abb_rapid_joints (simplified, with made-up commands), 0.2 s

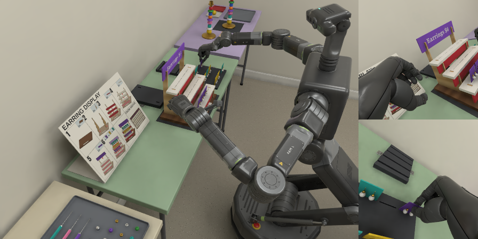R joints 84 48 -86 62 -113 38 -152, 701 -387 64, 18 1 -98, 98 -5 18, 0, tips 15 39 125, 16 52 126, 7 43 74, -10 40 65, -21 39 59. L joints 39 75 -23 109 106 -39 -8, 509 291 224, 30 -48 -82, -78 37 -50, 30, tips 15 -25 125, 21 -70 126, 4 -69 125, -13 -70 121, -28 -72 109. Torso joints 241. Base. Camera 106 1131 977, 34 -68 -66, -89 -45 0
T_ROB_R: MoveAbsJ [84.3,48.1,-86.3,62.3,-113.2,38.1,-152.4], v10, fine, tool0;
T_ROB_R: g_MoveTo 0.0;
T_ROB_R: Set_thumb [14.9,39.5,124.6];
T_ROB_R: Set_index [16.4,52.3,125.8];
T_ROB_R: Set_middle [6.6,43.2,73.6];
T_ROB_R: Set_ring [-10.1,40.5,65.3];
T_ROB_R: Set_little [-21.2,39.5,59.2];
T_ROB_L: MoveAbsJ [38.9,75.3,-22.6,108.6,105.8,-39.2,-8.1], v10, fine, tool0;
T_ROB_L: g_MoveTo 30.0;
T_ROB_L: Set_thumb [14.9,-24.6,124.5];
T_ROB_L: Set_index [20.9,-69.7,125.6];
T_ROB_L: Set_middle [3.6,-69.5,125.2];
T_ROB_L: Set_ring [-13.0,-70.2,121.5];
T_ROB_L: Set_little [-27.5,-71.7,109.2];
Set_torso [241.3];
Set_base [0.0,0.0,0.0];

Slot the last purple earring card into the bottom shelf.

T_ROB_R: MoveAbsJ [84.3,48.3,-86.3,62.5,-113.3,38.1,-152.3], v10, fine, tool0;
T_ROB_R: g_MoveTo 0.2;
T_ROB_R: Set_thumb [16.4,50.9,120.1];
T_ROB_R: Set_index [18.3,43.0,121.6];
T_ROB_R: Set_middle [6.6,43.2,70.7];
T_ROB_R: Set_ring [-10.2,40.5,62.8];
T_ROB_R: Set_little [-21.2,39.5,57.3];
T_ROB_L: MoveAbsJ [38.8,75.4,-22.6,108.7,105.9,-39.1,-8.1], v10, fine, tool0;
T_ROB_L: g_MoveTo 30.8;
T_ROB_L: Set_thumb [15.0,-24.4,124.6];
T_ROB_L: Set_index [20.9,-69.5,125.0];
T_ROB_L: Set_middle [3.6,-69.6,125.2];
T_ROB_L: Set_ring [-13.0,-70.3,121.5];
T_ROB_L: Set_little [-27.5,-71.5,109.2];
Set_base [0.2,-0.1,0.0];
